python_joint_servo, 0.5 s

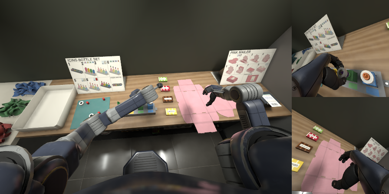R joints 97 50 -77 116 43 -81 19, 410 -402 217, 0 0 -100, 97 -26 0, 68, tips 15 5 125, 24 88 125, 6 89 125, -10 41 66, -21 39 60. L joints 0 43 -63 89 0 -111 90, 472 10 147, 0 -1 -100, -82 -57 0, 27, tips 15 -25 124, 24 -67 125, 6 -66 125, -10 -42 56, -22 -42 51. Torso joints 720. Base. Camera 105 -7 710, 57 -4 -82, -7 -100 0
right.servo_j([1.695, 0.865, -1.344, 2.032, 0.749, -1.415, 0.334])
right.gripper.move(0.068)
right.move_thumb(0.015, 0.005, 0.125)
right.move_index(0.024, 0.088, 0.125)
right.move_middle(0.006, 0.089, 0.125)
right.move_ring(-0.010, 0.041, 0.066)
right.move_little(-0.021, 0.039, 0.060)
left.servo_j([0.001, 0.742, -1.101, 1.548, 0.001, -1.936, 1.579])
left.gripper.move(0.027)
left.move_thumb(0.015, -0.025, 0.124)
left.move_index(0.024, -0.067, 0.125)
left.move_middle(0.006, -0.066, 0.125)
left.move_ring(-0.010, -0.042, 0.056)
left.move_little(-0.022, -0.042, 0.051)
torso.move(0.720)
base.move(0.000, 0.000, 0.000)

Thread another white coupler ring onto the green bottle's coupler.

right.servo_j([1.695, 0.865, -1.345, 2.033, 0.748, -1.416, 0.335])
right.move_thumb(0.015, 0.006, 0.124)
right.move_index(0.024, 0.089, 0.125)
left.servo_j([0.187, 0.665, -1.230, 1.638, 0.007, -1.681, 1.287])
left.gripper.move(0.012)
left.move_thumb(0.017, -0.049, 0.117)
left.move_index(0.022, -0.054, 0.121)
left.move_middle(0.006, -0.056, 0.121)
left.move_ring(-0.010, -0.042, 0.057)
